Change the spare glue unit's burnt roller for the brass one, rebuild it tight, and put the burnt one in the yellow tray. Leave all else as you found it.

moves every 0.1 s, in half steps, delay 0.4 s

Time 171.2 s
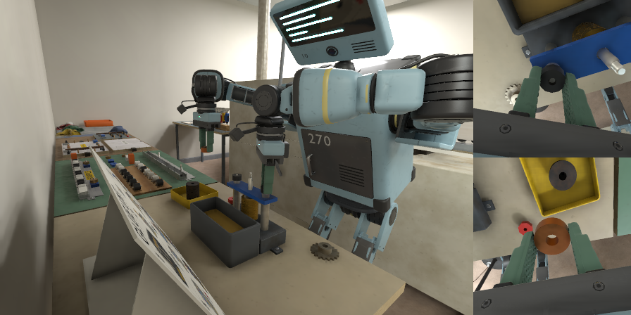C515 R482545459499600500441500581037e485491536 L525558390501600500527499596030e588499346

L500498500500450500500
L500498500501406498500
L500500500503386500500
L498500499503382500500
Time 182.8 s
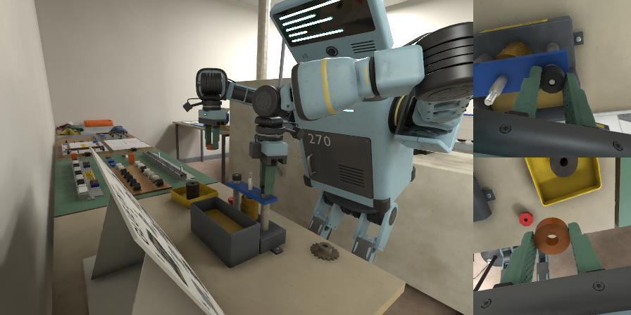C515 R483545460500600500441500581037e485490537 L525558390501600500500500400025e588488349

L500500503498620503500
L500500503498620503500
L500500503498618503500e500510497
L500500503498618503500
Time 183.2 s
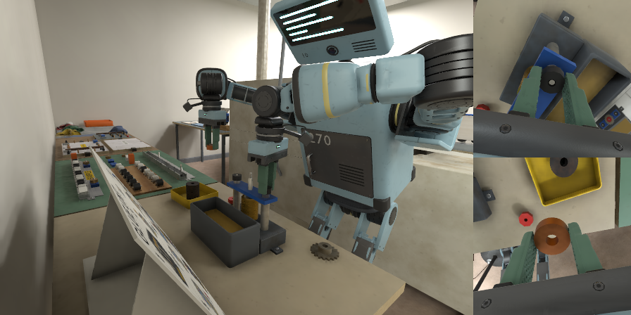C515 R483545460500600500441500581037e485490537 L525558390501600501422501437025e588492348

L500500503498620503500
L500500503498620503500e501508498
L500500503498620503500
L502500501499620504500
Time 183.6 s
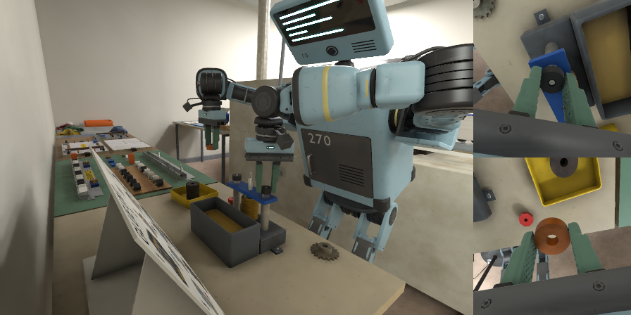C515 R483545460500600500441500581037e485491537 L525558390501600501405501530025e588495347

L502500501499620504500
L502500501498618503500e502506497
L502500501499610502511
L502500501499570502500
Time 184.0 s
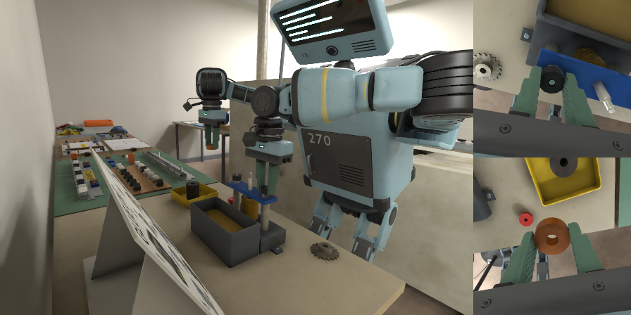C515 R483545460500600500441500581037e485490537 L525558390501600500464501593025e588497347

L500500500499526502500
hold
L500502500500492500500
L500500500501450498500
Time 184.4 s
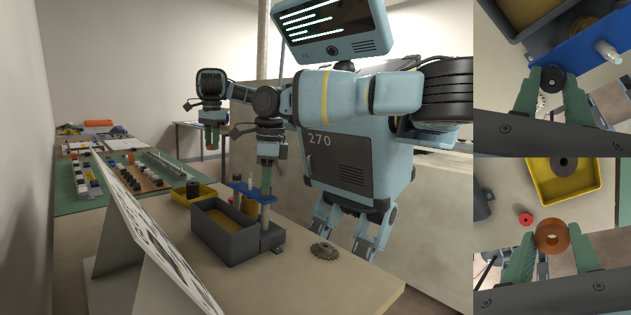C515 R483545460500600500441500581037e485491537 L525558390500600500536500593036e588499346

L500500500503406500500e503490500
L500500500503386500500
L500500500501382498500
L500500500501380498500
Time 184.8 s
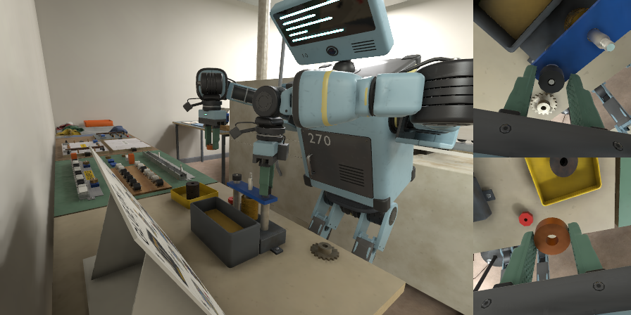C515 R483545460500600500441500581037e485491537 L525559390500600500532500595036e588499347

L500500500503380500500e500486503
L500500500503380500500
L500498500501382498500
L502500501503382500500e500486503
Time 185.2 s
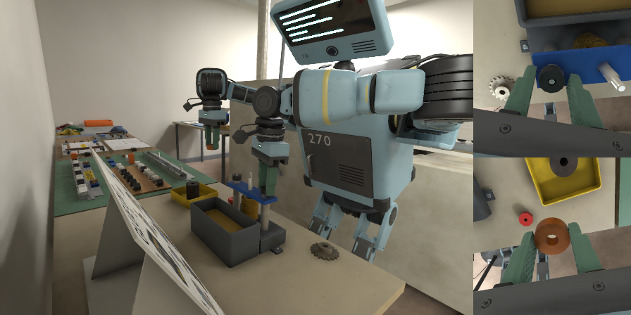C515 R483545460500600500441500581037e485491537 L525559390500600500441500581036e588497347

L500500500503380500500
L501500498503380500500
L500500500503382500500
L500500500501382498500e498482506
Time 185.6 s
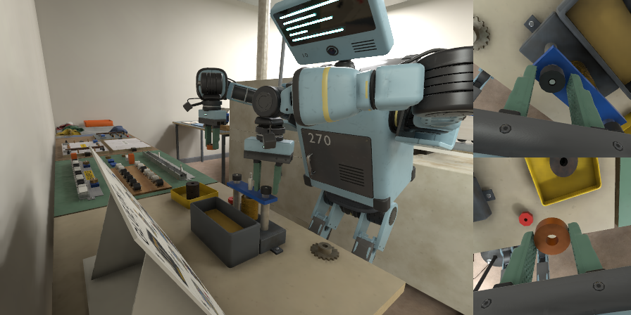C515 R483545460500600500441500581037e485490537 L525559390500600500400500505036e588494347

L500500500501382498500
L499498502503382500500
L502500501503380500500e501480506
L500500500501380498500
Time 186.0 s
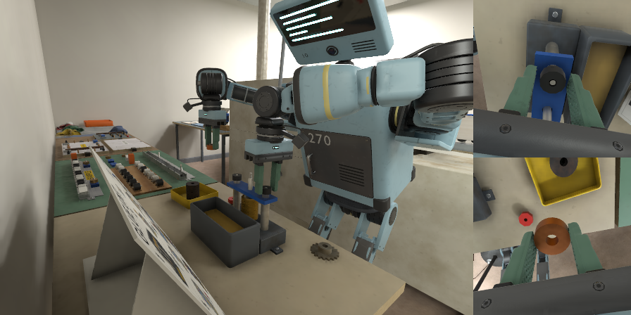C515 R483545460500600500441500581037e485490537 L525559390500600500425500434036e588491348

L500500500501382498500
L500500500503382500500
L500500500503380500500e499480509
L500500500503380500500
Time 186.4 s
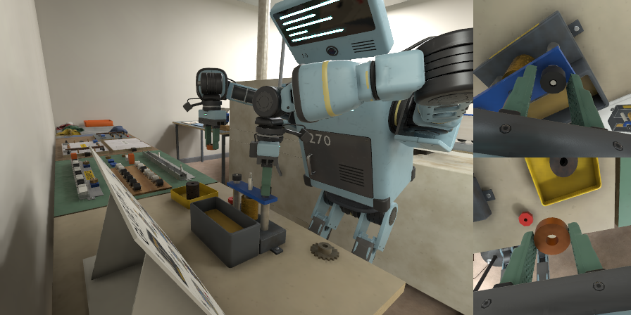C515 R483545460500600500441500581037e485490537 L525559390500600500504500400036e588487349

L500498500501382498500
L500502500501382498500
Re500498500 L500498500503382500500e499474514
L500500500503380500500
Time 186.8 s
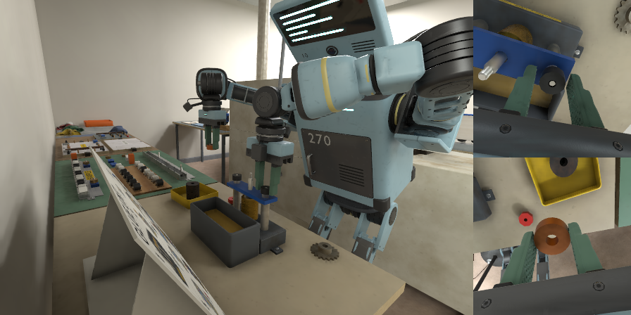C515 R483545460500600500441500581037e485490537 L525559390500600500580500440036e588483351

L500500500501388498480
L500496500500430500500
hold
hold
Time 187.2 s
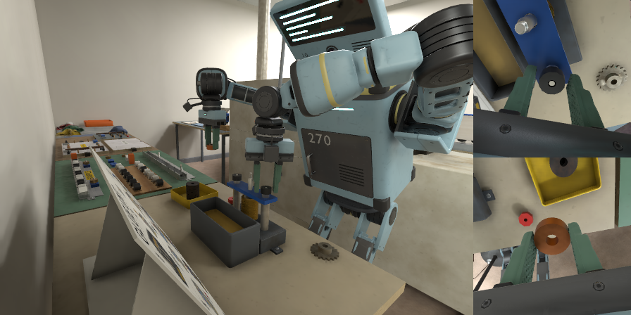C515 R483545460500600500441500581037e485490537 L525559390500600500597500524036e588479353

hold
hold
L502502501500548500500
L502502501500598500500
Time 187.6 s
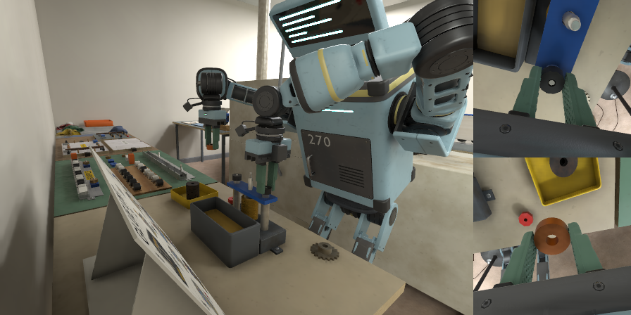C515 R483545460500600500441500581037e485490537 L525558390500600500579500561025e588476355

L502502501497618500500
L500502500497620500500e501520488
Re499502502 L500502500497620500500
L500502500498618503500
L500502500498618503500
